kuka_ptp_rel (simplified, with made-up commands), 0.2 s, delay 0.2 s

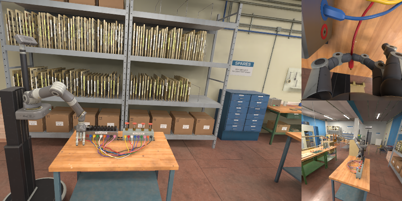R joints 40 66 46 120 108 -51 -19, 475 4 46, -4 -5 -100, 18 -98 4, 0, tips 0 -13 159, 30 95 176, 0 9 162, -30 98 175. Torso joints 979. Base. Camera 862 -1673 925, 18 95 -24, 98 -17 8

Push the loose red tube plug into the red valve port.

PTP_REL {A1 0.61, A2 -0.51, A3 0.72, A4 0.14, A5 1.37, A6 -0.61, A7 -0.42}
